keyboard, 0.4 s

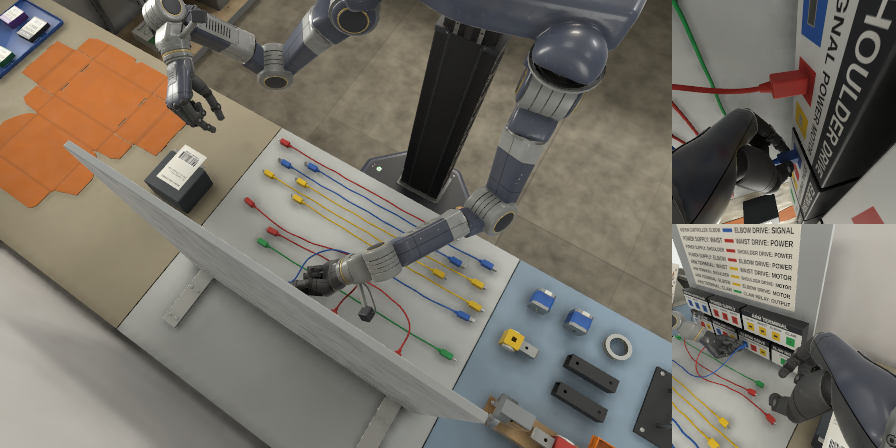R -285 783 568, 53 79 -32, -32 -17 -93, 12, tips 15 28 125, 15 66 126, 6 44 74, -10 40 66, -22 39 60. L -130 979 247, -100 4 -4, -4 -100 -1, 0, tips 13 -40 122, 16 -62 125, 7 -45 62, -10 -43 56, -22 -42 51. Base. Camera 1056, -2 92 38, 100 3 0

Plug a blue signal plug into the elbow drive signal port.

R> x1 L> d4 f9 w7 thumb -5 19 11 index -5 -24 14
